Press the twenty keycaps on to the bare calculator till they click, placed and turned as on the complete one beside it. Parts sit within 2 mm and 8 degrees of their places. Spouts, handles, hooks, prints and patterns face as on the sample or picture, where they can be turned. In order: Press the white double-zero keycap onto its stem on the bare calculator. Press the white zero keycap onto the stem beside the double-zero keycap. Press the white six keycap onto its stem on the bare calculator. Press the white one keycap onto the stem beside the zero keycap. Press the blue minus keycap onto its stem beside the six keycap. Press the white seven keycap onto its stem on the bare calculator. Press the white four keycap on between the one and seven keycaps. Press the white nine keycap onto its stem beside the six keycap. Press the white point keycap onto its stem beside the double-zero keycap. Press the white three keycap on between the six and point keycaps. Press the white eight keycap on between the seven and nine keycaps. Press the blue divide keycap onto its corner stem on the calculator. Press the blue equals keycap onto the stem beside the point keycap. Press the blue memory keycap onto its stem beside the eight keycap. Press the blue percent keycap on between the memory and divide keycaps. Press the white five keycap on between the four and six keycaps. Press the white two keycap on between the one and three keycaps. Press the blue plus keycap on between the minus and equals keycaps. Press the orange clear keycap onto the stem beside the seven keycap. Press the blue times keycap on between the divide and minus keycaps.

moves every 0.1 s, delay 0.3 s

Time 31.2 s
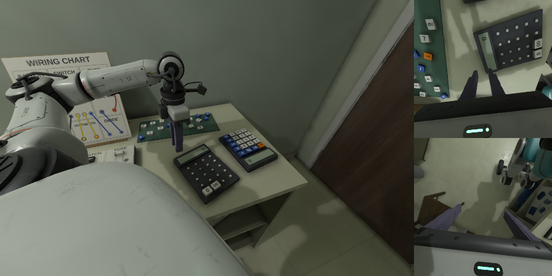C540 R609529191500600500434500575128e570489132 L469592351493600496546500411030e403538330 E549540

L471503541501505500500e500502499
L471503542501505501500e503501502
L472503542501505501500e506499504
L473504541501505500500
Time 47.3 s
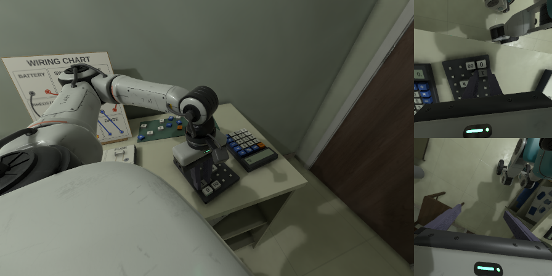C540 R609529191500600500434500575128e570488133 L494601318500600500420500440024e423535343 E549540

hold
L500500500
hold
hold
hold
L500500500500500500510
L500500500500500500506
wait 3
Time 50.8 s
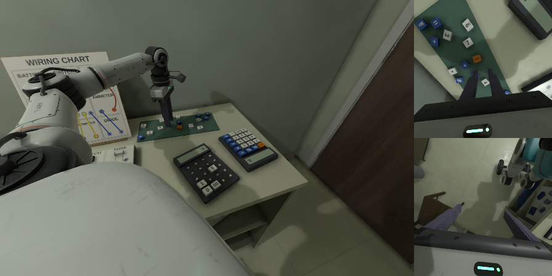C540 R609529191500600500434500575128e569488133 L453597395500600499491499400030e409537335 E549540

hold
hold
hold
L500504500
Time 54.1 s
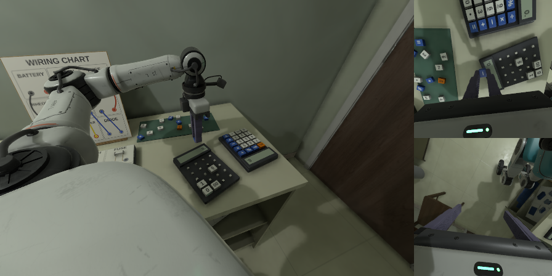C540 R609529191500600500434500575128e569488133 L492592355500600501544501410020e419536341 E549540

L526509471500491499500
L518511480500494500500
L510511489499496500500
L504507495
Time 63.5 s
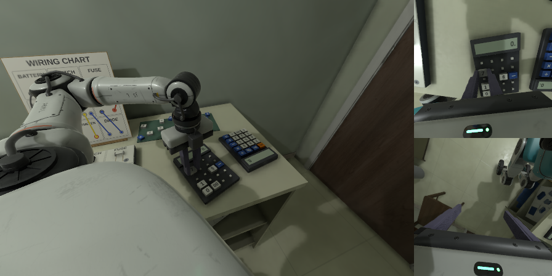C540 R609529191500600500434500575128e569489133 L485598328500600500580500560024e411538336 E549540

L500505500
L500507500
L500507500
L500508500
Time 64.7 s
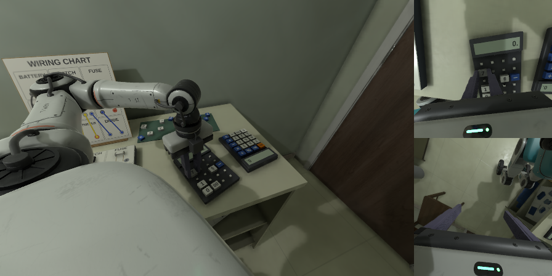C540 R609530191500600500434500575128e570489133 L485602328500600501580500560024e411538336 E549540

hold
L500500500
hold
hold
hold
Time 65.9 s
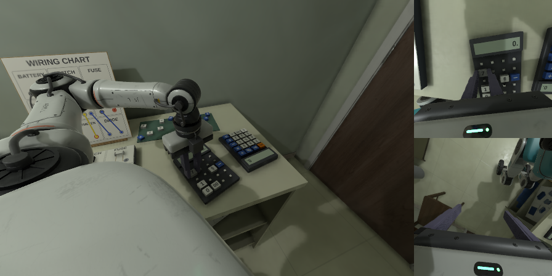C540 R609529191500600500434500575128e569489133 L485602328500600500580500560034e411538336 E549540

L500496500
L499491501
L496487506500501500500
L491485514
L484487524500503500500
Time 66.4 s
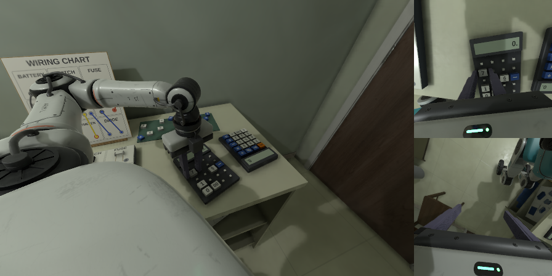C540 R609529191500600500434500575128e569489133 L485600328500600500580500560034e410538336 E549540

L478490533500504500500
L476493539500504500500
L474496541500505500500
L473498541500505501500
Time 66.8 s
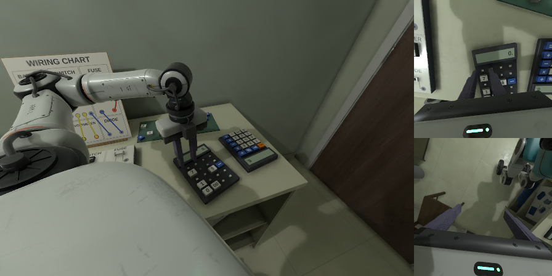C540 R609530191500600500434500575128e569489133 L480594336500600500582500557034e406537333 E549540

L473499541501505501500
L473500542501505500500
L473501542501505500500
L473503542501505500500
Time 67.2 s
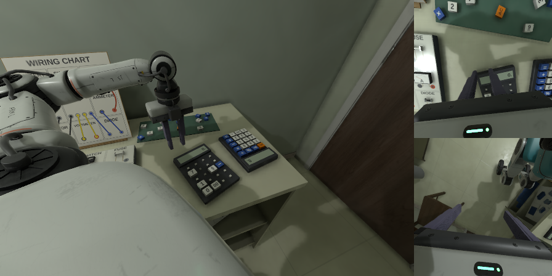C540 R609529191500600500434500575128e570489133 L468593354500600499586500551034e400535327 E549540

L474504542501505500500
L474506541501505501500
L474508540501505501500
L478510536501504500500
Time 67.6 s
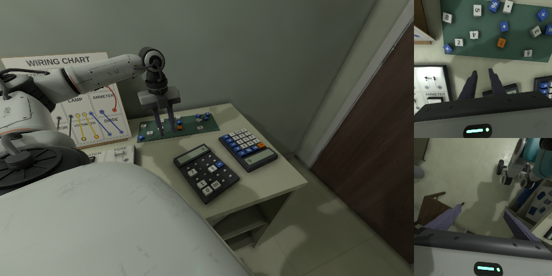C540 R609530191500600500434500575128e570489132 L454594375501600499590500544034e398535326 E549540

L482511531501504500500
L487512522
L493512513
L498508505501501501500
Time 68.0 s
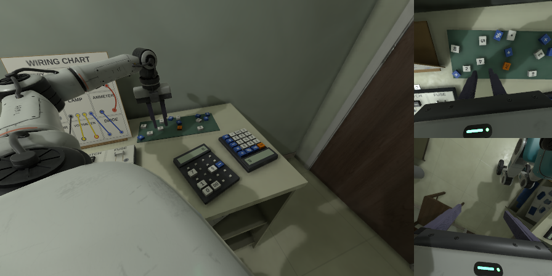C540 R609529191500600500434500575128e570489132 L445597389501600499592500539034e401535328 E549540

hold
L500500500
hold
hold
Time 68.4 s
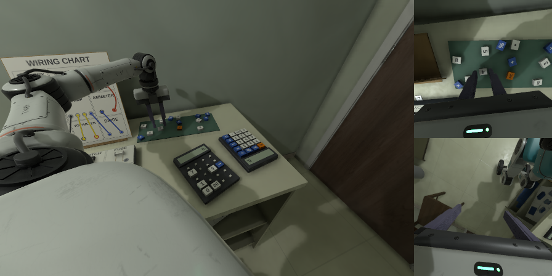C540 R609529191500600500434500575128e570489132 L442601394500600500593500537034e403536330 E549540

L500503500
L500507500500501499500
L500509500
L500508500
hold
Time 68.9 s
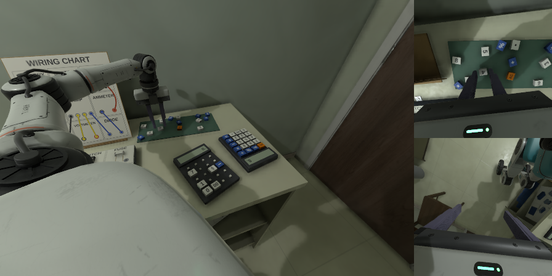C540 R609530191500600500434500575128e569489133 L442602394500600500593500536034e403536330 E549540

hold
hold
L500500500500500500466
hold
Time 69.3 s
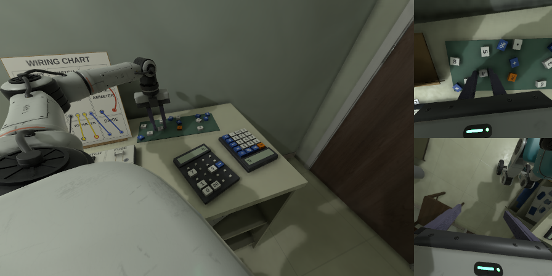C540 R609530191500600500434500575128e569489133 L442605394500600500593500536034e403536330 E549540

hold
hold
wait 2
L500498500
L500492500
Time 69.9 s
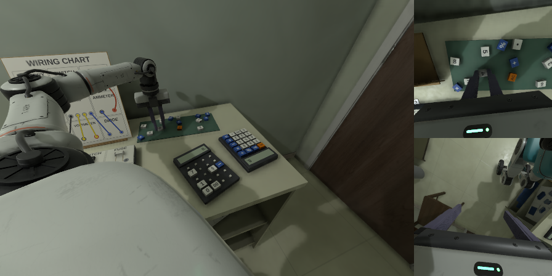C540 R609530191500600500434500575128e569489133 L442605394500600500593500536024e403536330 E549540

L502486498500503500500
L505484492500509501500
L510485485500516501500
L514488479500524500500e493500494
L516491475499529500500e492501494
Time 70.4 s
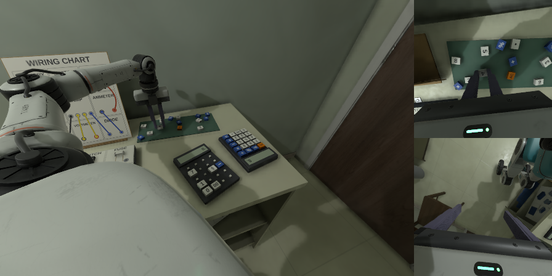C540 R609529191500600500434500575128e569489133 L443600394500600500595500532024e402536330 E549540

L518493473499531500500e493501496
L519494472499532500500
L518495472499532500500
L518496472499532499500
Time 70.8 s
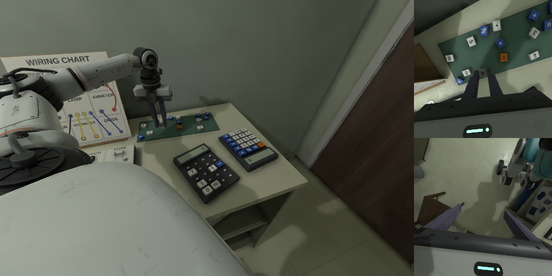C540 R608529191500600500434500575128e569488133 L449595384500600501600500494024e400535327 E549540

L519497471499532499500
L518497471499531500500
L518498472500531500500
L519498472500532500500
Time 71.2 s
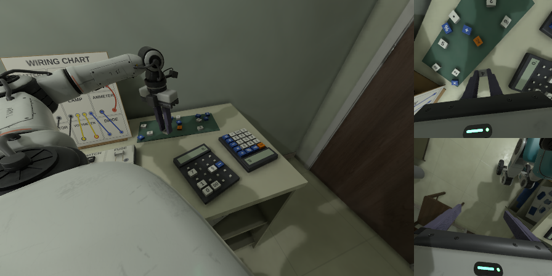C540 R609529191500600500434500575128e569488133 L457593371500600501584500446024e398535325 E549540

L519499472499532500500
L518499472499532500500
L518499472499532500500
L519500472499532500500
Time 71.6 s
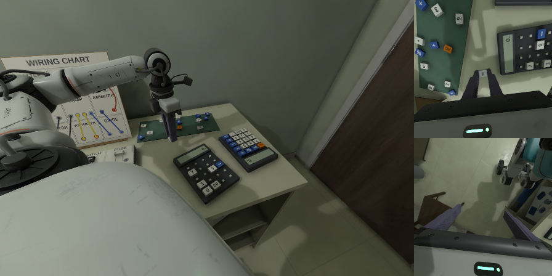C540 R609529191500600500434500575128e569488133 L465592360500600501554501416024e398535326 E549540

L519501472499531500500
L519501472499531499500
L518502472500532499500
L518503472500532500500
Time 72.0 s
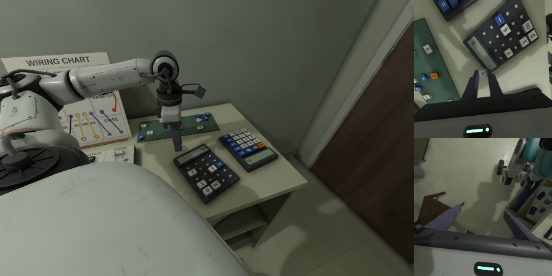C540 R609529191500600500434500575128e569488133 L473592348499600500507501400024e401535329 E549540

L519504472499532500500
L518506474499530500500
L515507477500526500500
L512508481500521500500e515501510
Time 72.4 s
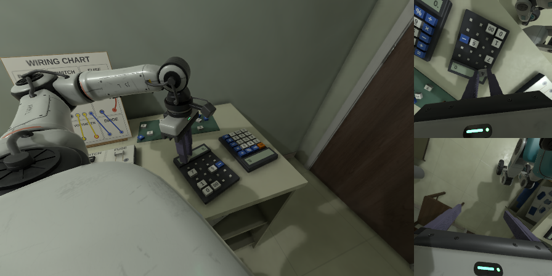C540 R609529191500600500434500575128e569488133 L482593333500600501453501412024e409537335 E549540

L509509487499515500500e510500507
L505508492499509499500e505500503
L502505497
hold
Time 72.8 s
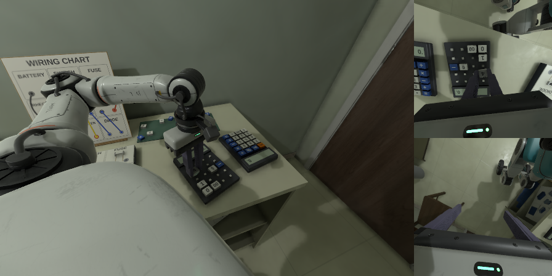C540 R609530191500600500434500575128e570489132 L488597324500600501424500435024e416539339 E549540

hold
hold
L500503500
L500506500500500501500
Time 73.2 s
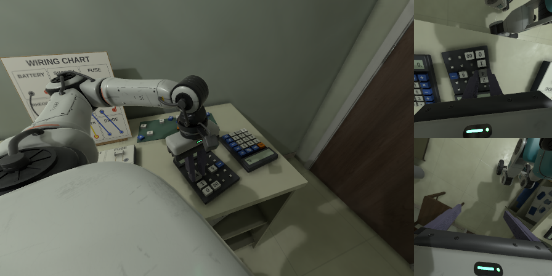C540 R609529191500600500434500575128e570489133 L489598323501600500420500440024e416538339 E549540

L500507500
L500507500
L500508500
L500510500
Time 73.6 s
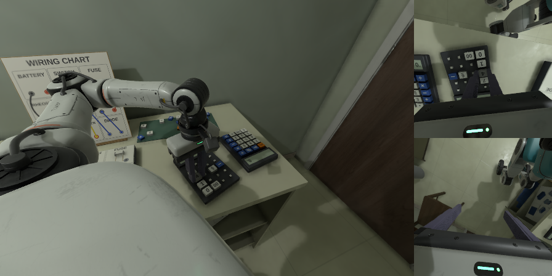C540 R609529191500600500434500575128e569489133 L489600323500600500420500440024e416539340 E549540

L500512500
L500512500500500500500
L500508500
L500503500
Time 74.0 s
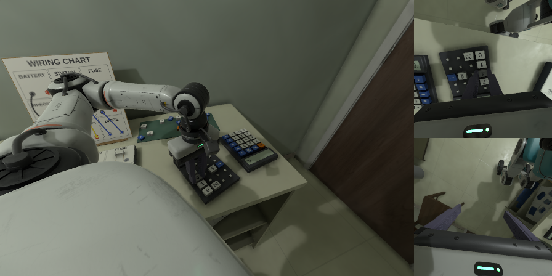C540 R609530191500600500434500575128e570489133 L490602323500600500420500440024e417539340 E549540

hold
L500502500
hold
hold
L500500500
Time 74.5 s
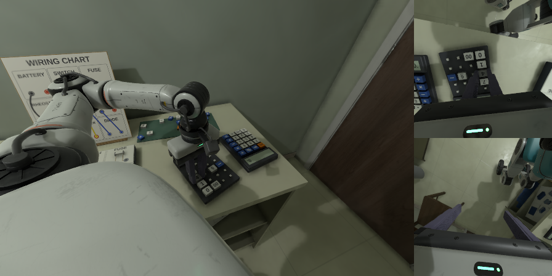C540 R609529191500600500434500575128e569489133 L489601323500600500420500440024e417539340 E549540

hold
hold
hold
L500500500500500500510
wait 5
L500499500
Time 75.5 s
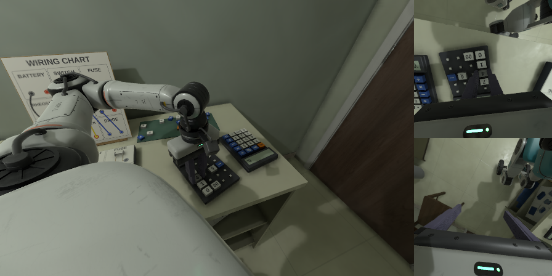C540 R609529191500600500434500575128e569488133 L489601322500600500420500440034e417539340 E549540

L500494500
L500489504
L500485513500501500500
L500485524500502500500
L500488537500504500500
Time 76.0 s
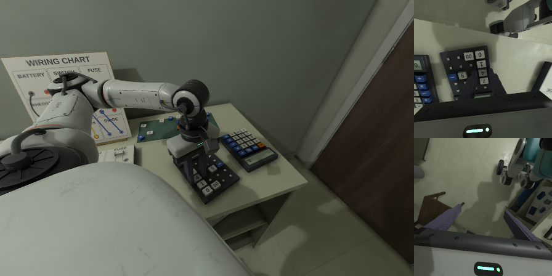C540 R609529191500600500434500575128e569488133 L489599323500600500420500440034e417539340 E549540

L500491546500505500500
L500495551500505500500
L500498552501505500500
L500499553501505500500
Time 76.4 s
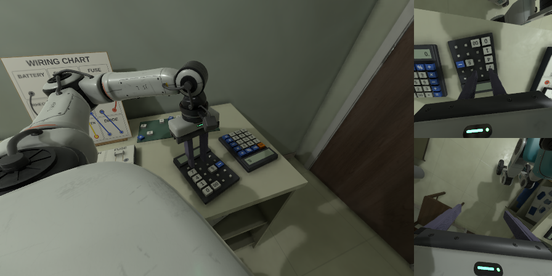C540 R609529191500600500434500575128e569489133 L489593338500600500417500444034e415538339 E549540

L500501553501505500500
L500503552501505500500
L500505552501505500500
L500507553502505500500
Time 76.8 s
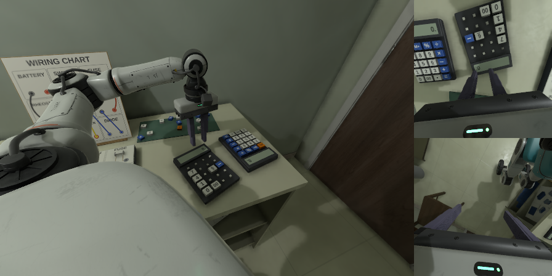C540 R609529191500600500434500575128e569489133 L489592359500600499414500450034e417538340 E549540

L500509550502505500500
L501512544501504501500
L501513535501503501500e519501506
L501513522502502500500e510500503
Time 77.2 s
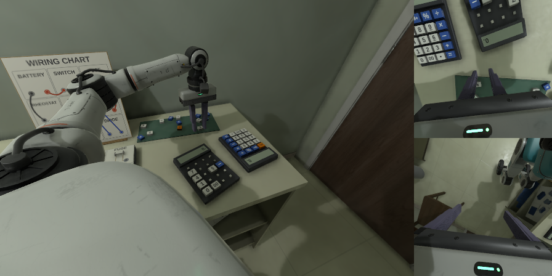C540 R609529191500600500434500575128e569489133 L489595384500600499409500458034e427540344 E549540

L500511512
hold
L501502501
hold
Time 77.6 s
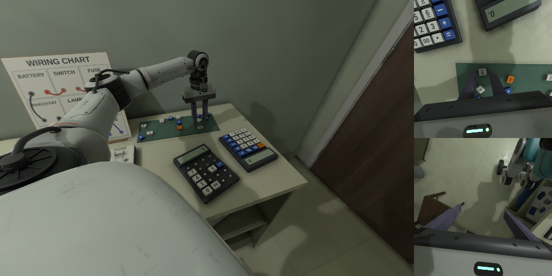C540 R609530191500600500434500575128e570489133 L489601395500600500408500460034e433541346 E549540

hold
L500504500500501500500
L500508500
L500509500
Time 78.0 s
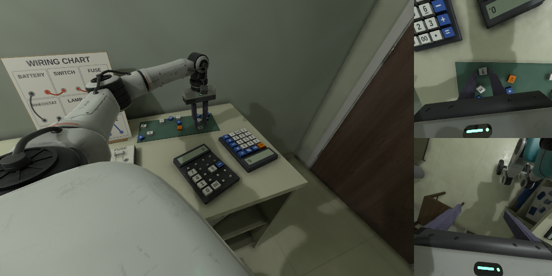C540 R609530191500600500434500575128e569489133 L489601395500600500408500460034e433541346 E549540

L500507500
L500504500
hold
hold
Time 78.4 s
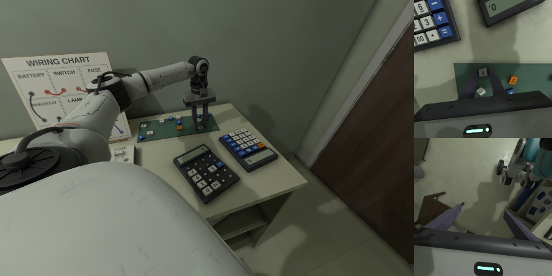C540 R609530191500600500434500575128e569489132 L489604395500600500408500461034e433542346 E549540

hold
L500500500500500500466
hold
hold
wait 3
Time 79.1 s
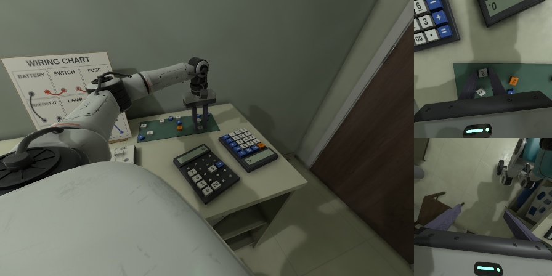C540 R609530191500600500434500575128e569489133 L489605396500600500408500461028e433542346 E549540

L500496500
L500490500
L501484496
L502481488500499500500
L503482476500497500500
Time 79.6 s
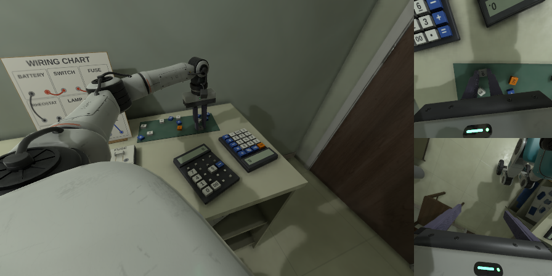C540 R609530191500600500434500575128e569489132 L489604395500600500408500461024e433542346 E549540

L505485464499495500500
L506488456499494500500
L507491451499494500500
L508494449499494500500
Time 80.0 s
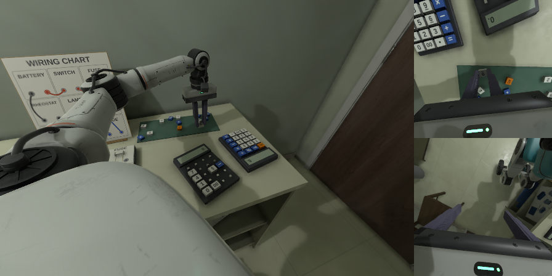C540 R609530191500600500434500575128e570489133 L490596388500600501409500458024e428540345 E549540

L508497449499494500500
L507500449499494500500
L507502449498493500500
L507505452498494500500
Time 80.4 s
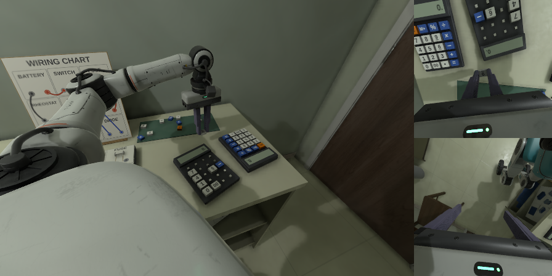C540 R609530191500600500434500575128e570489133 L493592369500600501413501451024e424539343 E549540

L507509458499495500500
L505512469499496500500
L503513482
L501510491499499500500e500497501
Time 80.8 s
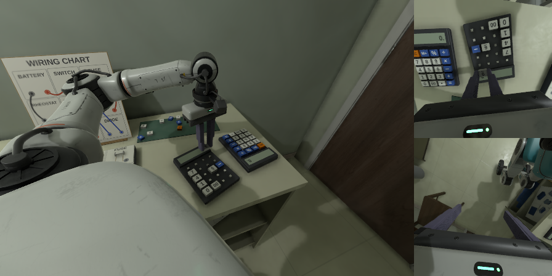C540 R609530191500600500434500575128e570489133 L496593347500600501418500443024e423540343 E549540

Le499498499
hold
hold
hold
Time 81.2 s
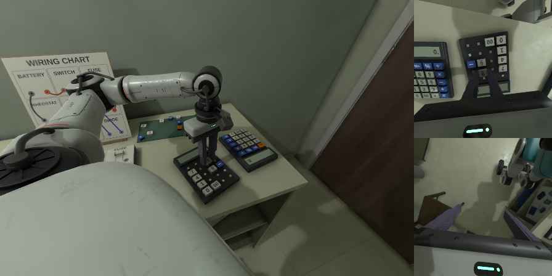C540 R609529191500600500434500575128e569488133 L498598338500600500420500440024e424539343 E549540

L501504500
L501507500
L500508500
L500507501
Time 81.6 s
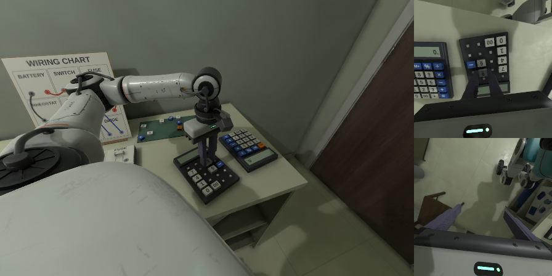C540 R609530191500600500434500575128e569489132 L498598338500600500420500440024e424541343 E549540

L500509500
L500511500
L500514500
hold
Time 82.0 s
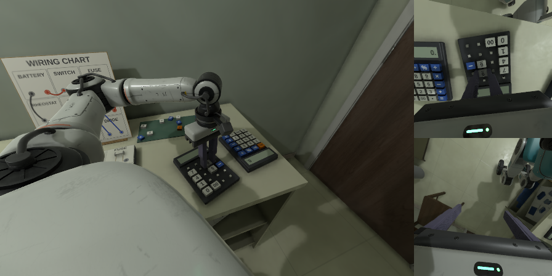C540 R609530191500600500434500575128e570489133 L498601338500600500420500440024e423541343 E549540

L500509500
L500503500
L500502500
hold
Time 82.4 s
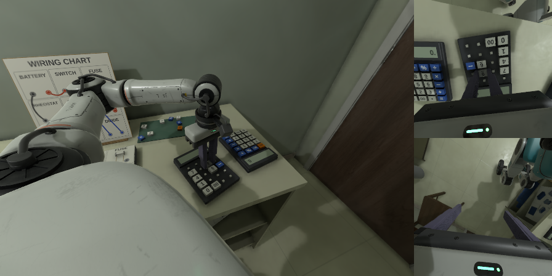C540 R609530191500600500434500575128e570489133 L498602338500600500420500440024e424541343 E549540

hold
hold
L500500500
hold
hold
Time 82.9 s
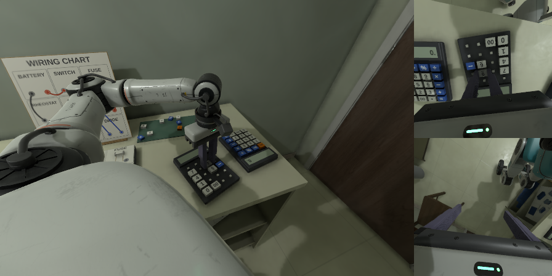C540 R609530191500600500434500575128e570489133 L498602338500600500420500440024e423541343 E549540

hold
L500500500500500500510
L500500500500500500505
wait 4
L500498500
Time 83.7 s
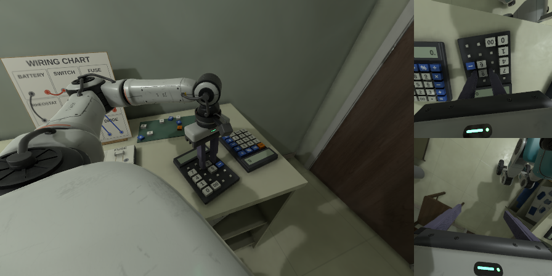C540 R609530191500600500434500575128e569489133 L498602338500600500420500440034e423541343 E549540

L500494500
L499489504500501500500
L495485513500503500500
L489485524501504500500
